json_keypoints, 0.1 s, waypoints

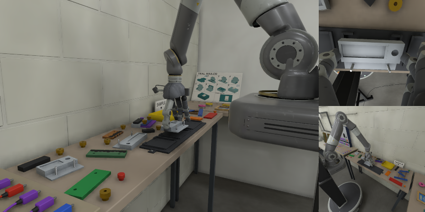R 476 -153 859, 0 0 -100, 10 -99 0, 121, tips 0 -74 176, 30 103 174, 0 70 178, -30 103 174. Base. Camera 27 648 1085, 54 -82 -17, -84 -55 1
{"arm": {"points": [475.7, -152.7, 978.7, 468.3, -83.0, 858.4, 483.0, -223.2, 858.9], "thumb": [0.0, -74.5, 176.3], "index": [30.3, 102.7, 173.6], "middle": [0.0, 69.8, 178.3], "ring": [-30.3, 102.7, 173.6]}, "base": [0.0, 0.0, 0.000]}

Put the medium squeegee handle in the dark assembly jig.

{"arm": {"points": [475.6, -152.3, 971.5, 468.7, -90.8, 850.8, 483.5, -216.3, 852.2], "thumb": [0.0, -57.4, 178.2], "index": [30.3, 107.8, 170.0], "middle": [0.0, 42.8, 179.3], "ring": [-30.3, 107.8, 170.0]}}
